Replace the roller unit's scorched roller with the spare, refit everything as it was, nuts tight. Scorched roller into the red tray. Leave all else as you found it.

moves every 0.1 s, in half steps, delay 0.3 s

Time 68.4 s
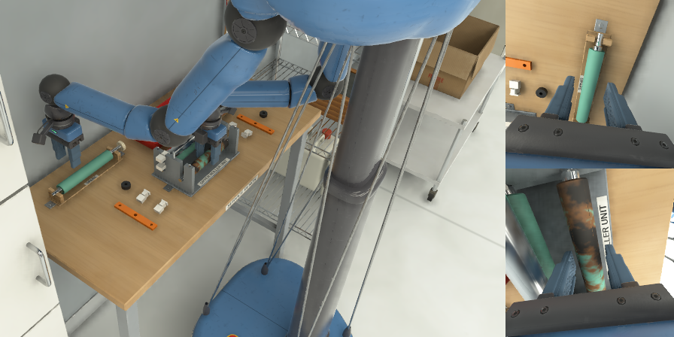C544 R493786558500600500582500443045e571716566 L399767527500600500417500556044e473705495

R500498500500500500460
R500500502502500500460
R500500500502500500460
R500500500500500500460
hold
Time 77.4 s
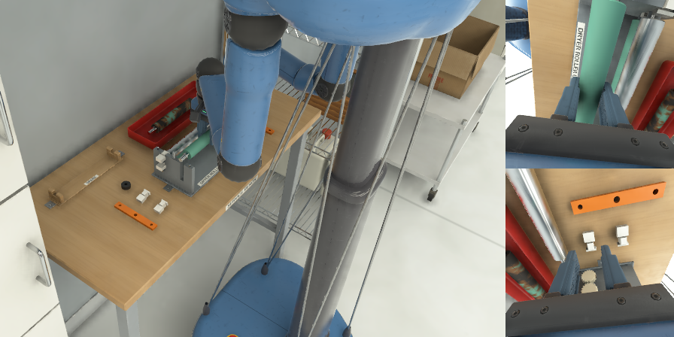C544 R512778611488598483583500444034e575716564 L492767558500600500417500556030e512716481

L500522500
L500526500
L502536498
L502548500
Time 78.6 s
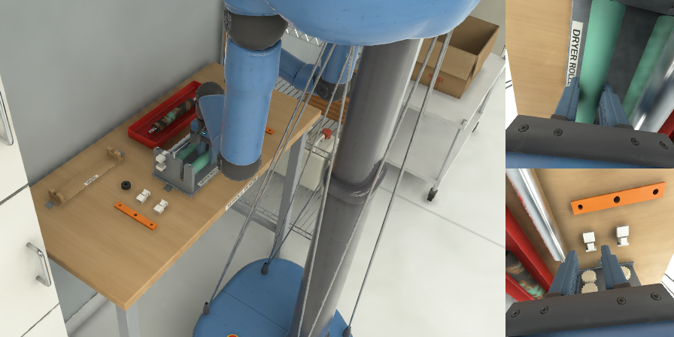C544 R512778611488598483583500444034e575716564 L492787558499600499417500556031e512716481

L500498500500500500500
hold
hold
hold
hold
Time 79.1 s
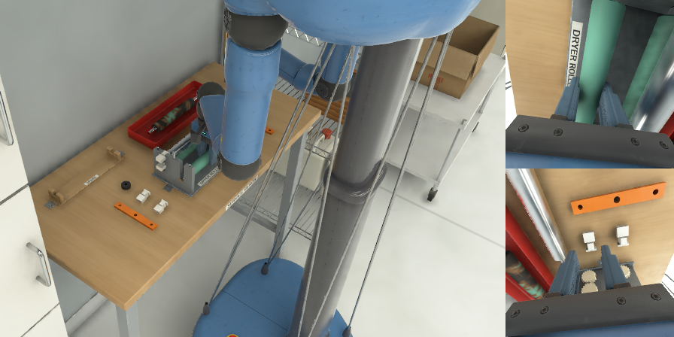C544 R512778611488598483583500444034e575716564 L492787558499600499417500556031e512716482

hold
hold
hold
L500500500500500500514
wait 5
L500496500
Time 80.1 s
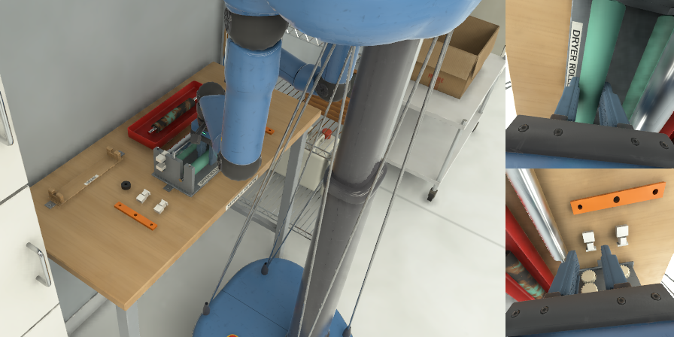C544 R512778611488598483583500444034e575716564 L492787558499600499417500556036e512716482

L502484500503500497500
L502466500503500497489
L498442498
L492422493
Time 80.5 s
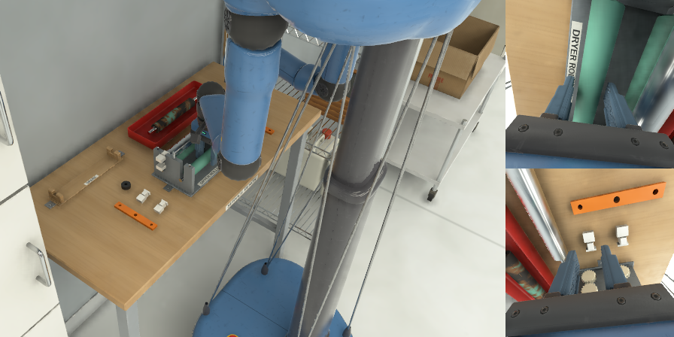C544 R512778611488598483583500444034e575716564 L492786558499600499417500556044e512716482

L476420477502500498500
L457428462505498497500
L440448450507498494500
L431468439507500494500
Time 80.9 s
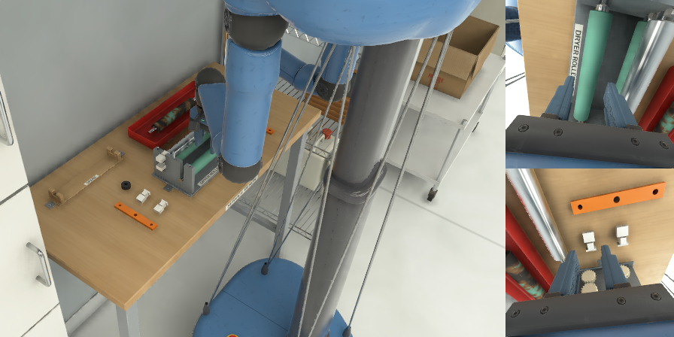C544 R512778611488598483583500444034e575716564 L492775557500600501417499556044e512716480

L426486436507500494500
L424498435507500494500
L424510435507500496500
L426518436507500496500
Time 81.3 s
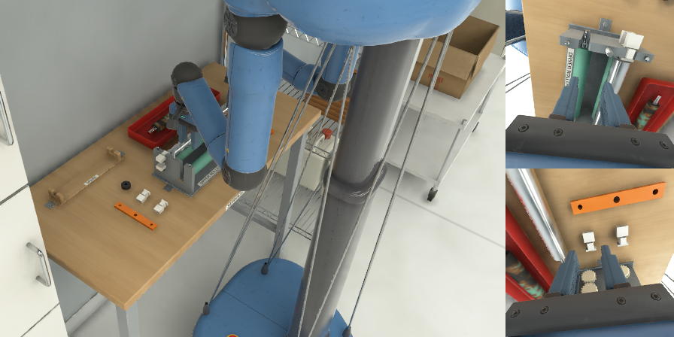C544 R512778611488598483583500444034e575716564 L478762545504600507417500556033e515716474

L427528438505500497500
L427536440505500497500
L434546445505500497500
L446552453505500497500
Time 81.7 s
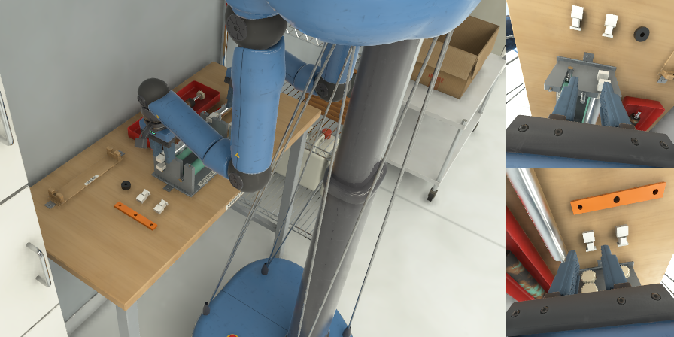C544 R512778611488598483583500444034e575716564 L463764533508599512417500556033e518716473

L467548471
L485536487
L495518495
L500504498500500500500
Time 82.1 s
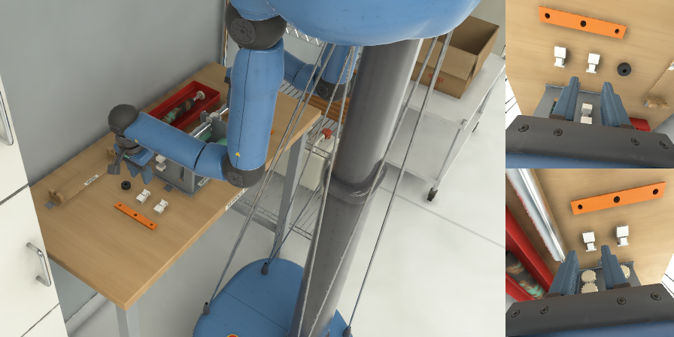C544 R512778611488598483583500444034e575716564 L449773521512598517417500556033e514716476

hold
hold
R500512500 L498514498
R500530502500502500500 L496534499
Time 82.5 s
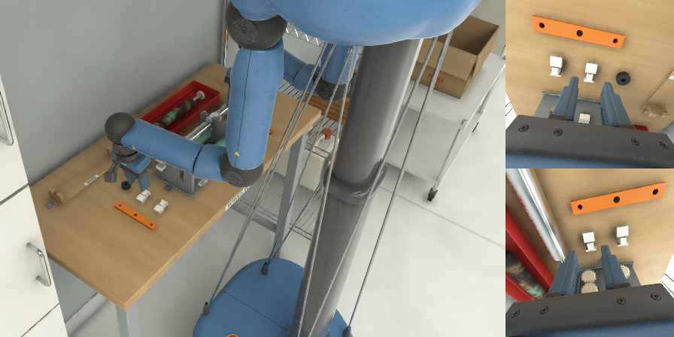C544 R512778611488598483583500444034e575716564 L448778520512598517417500556033e513716477

R500554502 L498556500
R500570500 L498568500
R500560500 L500558500
R500536500 L500536500
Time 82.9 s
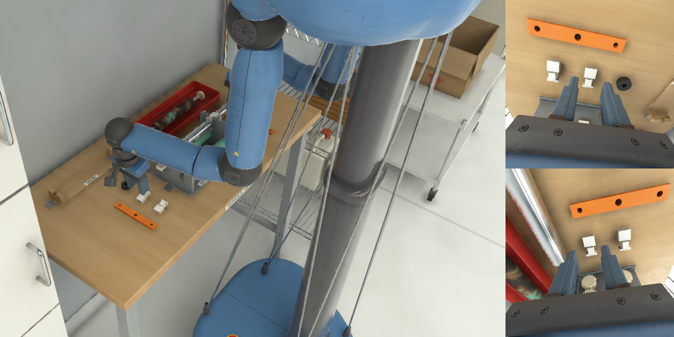C544 R512783611488598483582500443034e575716564 L447783520512598517417500556033e513716477

R500516500 L500516500
hold
hold
R502498500500500500478 L502500500500500500478
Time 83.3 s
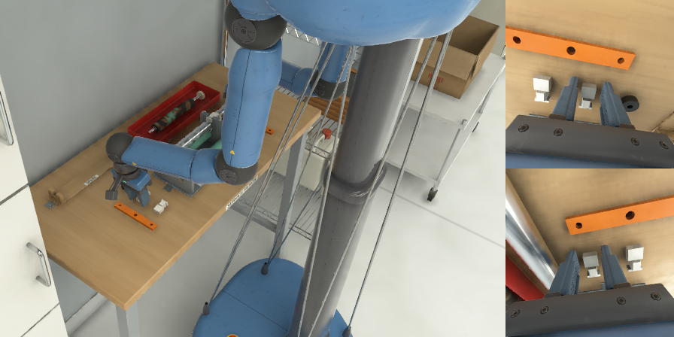C544 R512794611488598482582500443034e574716566 L447794520512598517417500556033e510716478

L500500500
hold
hold
hold
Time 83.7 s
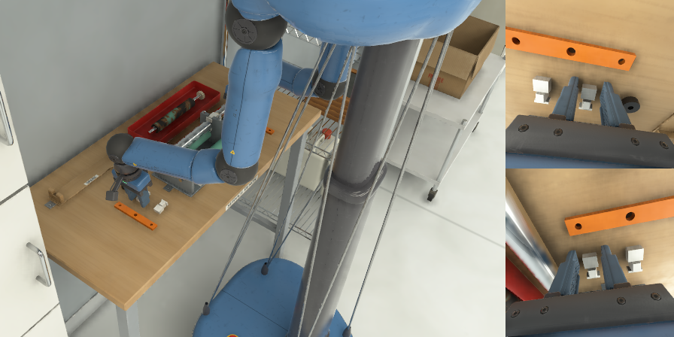C544 R513794611488598483582500443034e574716566 L447795520512598517417500556033e510716478

hold
hold
hold
R500488500500500500490 L500486500500500500490
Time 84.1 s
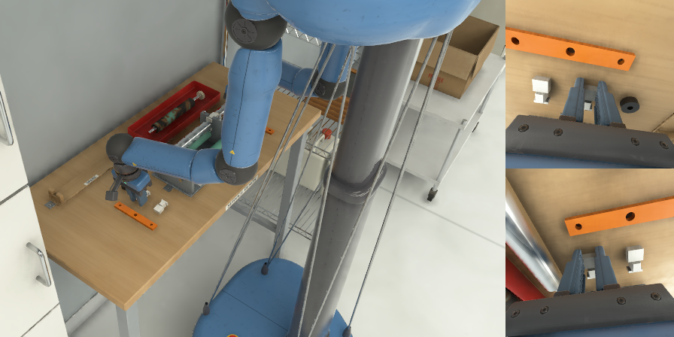C544 R513794611488598483582500443019e574716566 L447795520512598517417500556019e510716478

R500472500 L500468500
R500450500 L502446500
R500432498 L504428499
R501424494 L511418502498500502500
R500422484502500498500 L520416508497500503500
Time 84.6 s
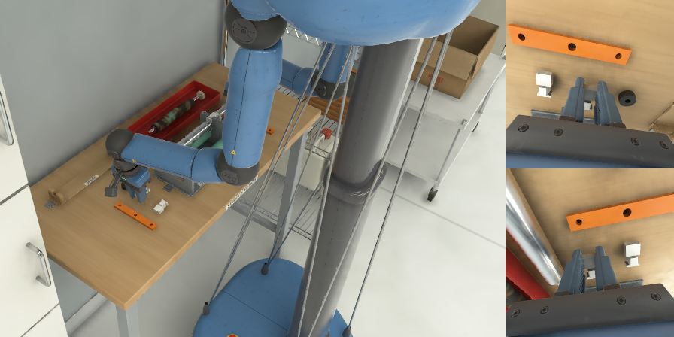C544 R513790611488598483582500443019e574716565 L447790520512598517417500556018e511716478

R498428466507500494500 L538422516493500504500
R497434448510500492500 L558430522489500505500
R495446431510500492500 L569442526487500507500
R495458423512498491500 L576456528486500509500
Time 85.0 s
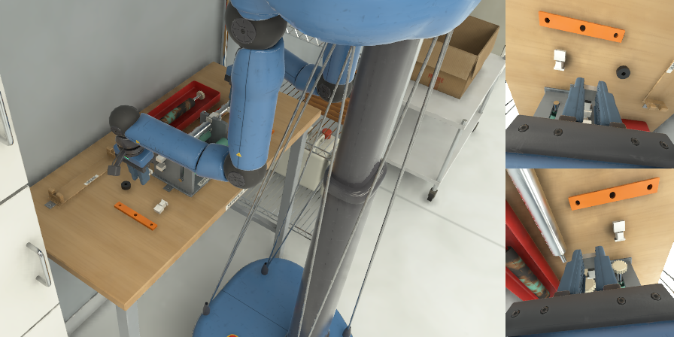C544 R512773608489598485582500443019e577716563 L450772521509598516417499556018e515716476

R495476421514498491500 L578482528486502509500
R496494427512500491500 L569506526487502507500
R497512451507500494500 L543524517493500504500
R497522476 L518530506
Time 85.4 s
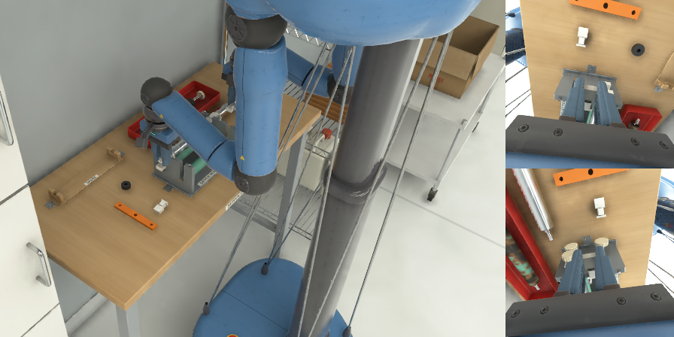C544 R511763593496600495583501444019e583716561 L465760527502600505417499556018e521716470

R498516492500500498500 L505520503
hold
hold
hold
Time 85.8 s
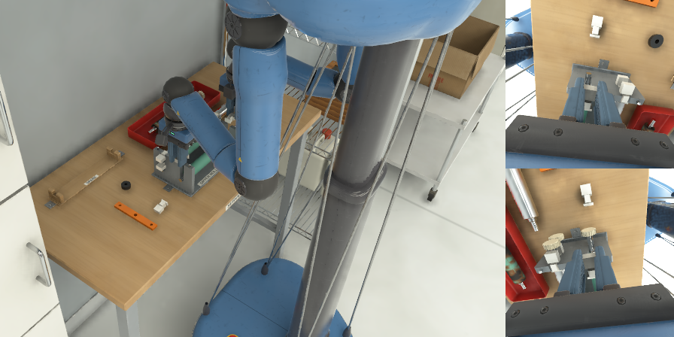C544 R511765584500600500583500444019e587715562 L473765529500600500417500556018e521715466

R500510500 L502508498
R500520498 L500520498
R500526498 L500528500
R500532500 L500532500
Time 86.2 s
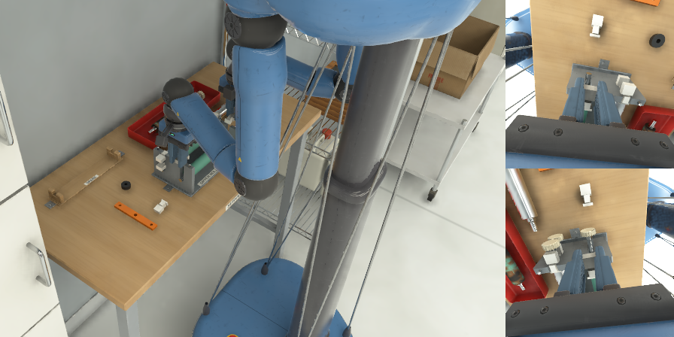C544 R511766584500600500583500444019e587715562 L473766529500600500417500556018e521715466

R502546500 L502546498
R502554500 L502552500
R502544500 L502544500
R502528500 L502528498
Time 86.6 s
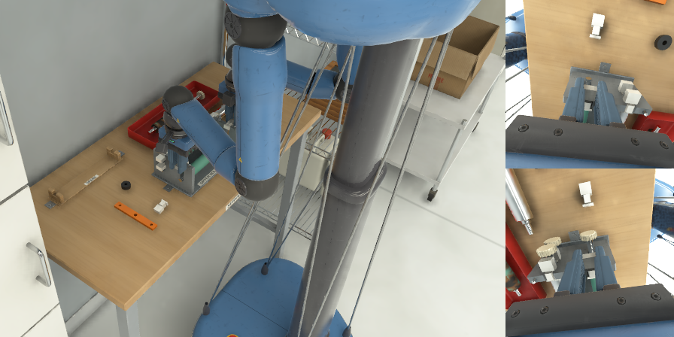C544 R511772584500600500583500444019e587715562 L473772529500600500417500556018e522715466

R502514498 L502514498
hold
hold
R500500500500500500500 L500500500500500500500
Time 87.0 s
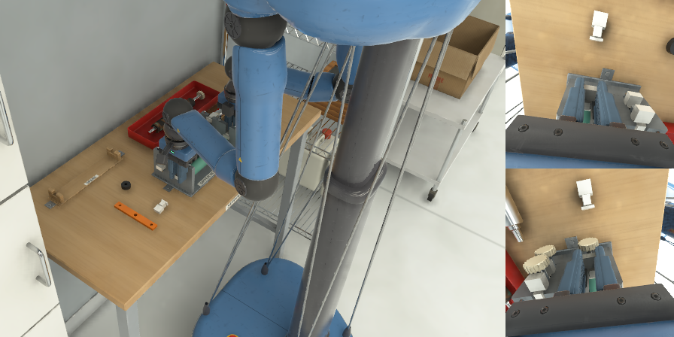C544 R511781585500600500583500444019e587715562 L473781529500600501417499556018e521715466

hold
hold
hold
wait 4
R500500500500500500515 L500500500500500500515
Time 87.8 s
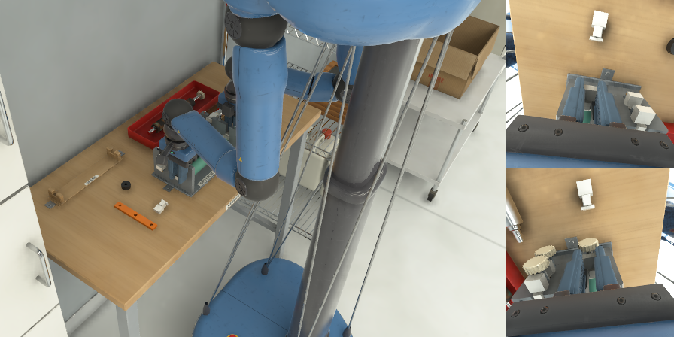C544 R511781585500600500583500444019e587715562 L473781529500600501417499556018e522715466

hold
hold
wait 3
R500496500 L500498500
R502484498 L502492500
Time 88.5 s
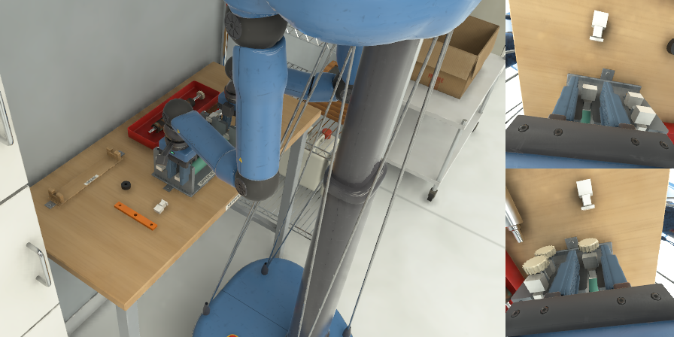C544 R511781585500600500583500444034e587715562 L473781529500600501417499556033e522715466

R502466498 L502484500498502500500
R500442500 L502470500
R500426500500500500511 L500456500
R500428502 L500448500
R501442514 L500446500
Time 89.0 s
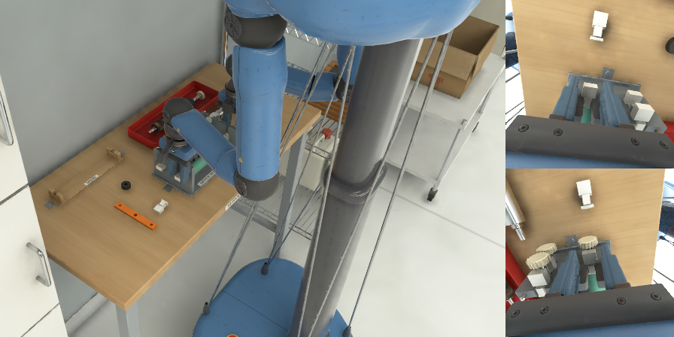C544 R511778584500600500583500444034e588715562 L473780529500600501417499556033e522715466

R506464544 L500448500
R512484573 L498454498
R516498591 L494470493502500498500
R516508599 L491488486503500495500
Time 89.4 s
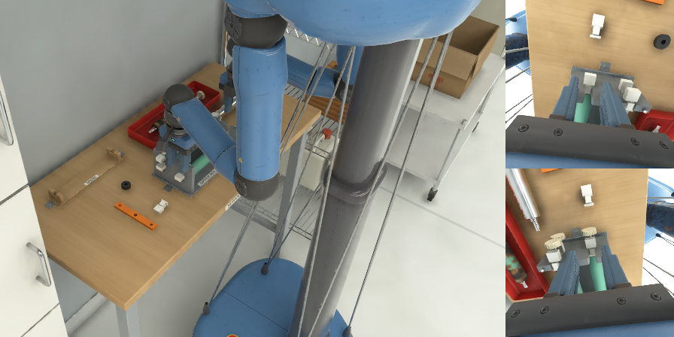C544 R511763585499600500583501444035e587715562 L473770529499600500418499557033e522715465

R517512603 L484508475507500494500
R517514603 L478522466509500494500
R516516601 L475534461509500494500
R516516601 L472540459511500493500
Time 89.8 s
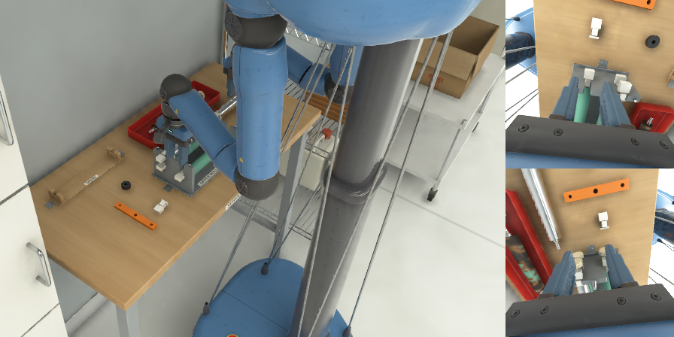C544 R514761604499600499583500444045e580716562 L472762528501600502418500557033e522715466

R517518603 L472542459511500493500
R517518603 L473540461509500494500
R516518599 L476536466509498494500
R514518591 L482530473507498496500
